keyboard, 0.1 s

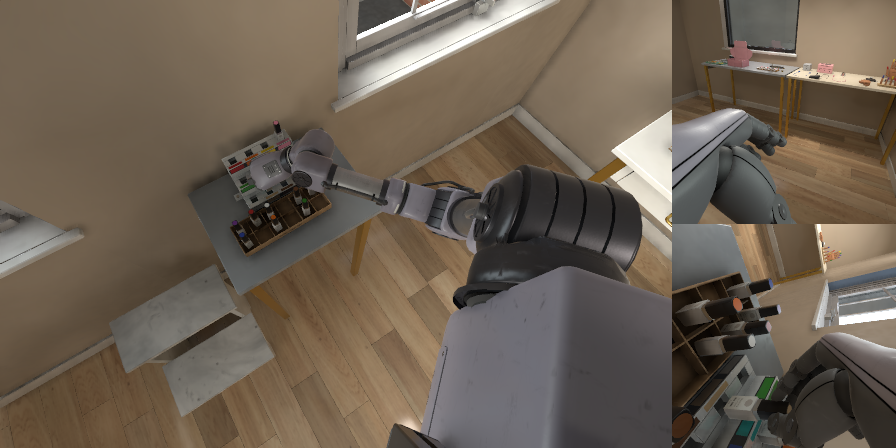R -194 748 459, -36 79 50, -83 -1 -56, 9, tips 15 35 124, 21 59 126, 5 58 125, -12 43 56, -28 40 51. L -477 621 -320, -62 77 13, 32 9 94, 96, tips 15 12 123, 26 -105 124, 5 -106 125, -16 -106 122, -40 -102 103. Base. Camera 1654, 0 92 39, 100 0 0

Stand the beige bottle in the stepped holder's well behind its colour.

R> f2 k1 x9
